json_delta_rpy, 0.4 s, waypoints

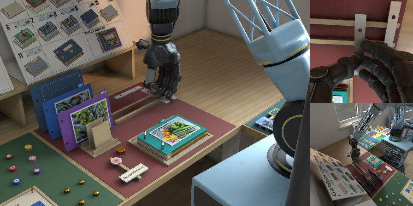R 641 -65 58, 1 0 -100, 12 -99 0, 0, tips 0 -12 176, 30 6 178, 0 7 178, -30 6 178. Camera -335 735 747, 68 -54 -50, -62 -78 0

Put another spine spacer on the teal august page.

{"arm": {"position": {"x": -117.4, "y": 85.4, "z": 18.7}, "rotation": {"roll": -0.1, "pitch": 0.2, "yaw": 0.0}, "thumb": {"thumb_x": 0.0, "thumb_y": 8.9, "thumb_z": -3.9}, "index": {"index_x": 0.0, "index_y": -5.1, "index_z": -2.1}, "middle": {"middle_x": 0.0, "middle_y": -6.1, "middle_z": -2.6}, "ring": {"ring_x": 0.0, "ring_y": -5.4, "ring_z": -2.2}}}
